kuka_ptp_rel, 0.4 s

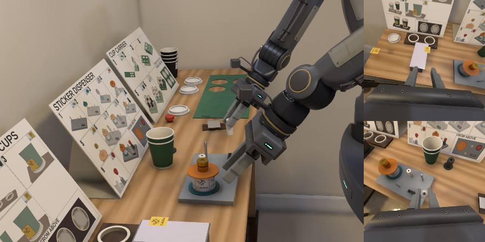R joints -26 24 -25 127 -62 -9 -145, 474 -131 921, 57 30 -77, 47 -88 0, 18. L joints 12 -3 5 132 109 -13 55, 434 292 997, 67 6 -74, 9 -100 0, 34. Torso joints 492. Base. Camera 349 1086 1444, 19 -90 -39, -98 -18 -7

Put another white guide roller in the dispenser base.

R: PTP_REL {A1 -9.60, A2 4.81, A3 0.74, A4 0.52, A5 3.70, A6 -1.99, A7 -2.21}
R: GRIP(0.0)
L: PTP_REL {A1 0.01, A2 0.05, A3 -0.01, A4 -0.04, A5 0.01, A6 0.01, A7 -0.02}
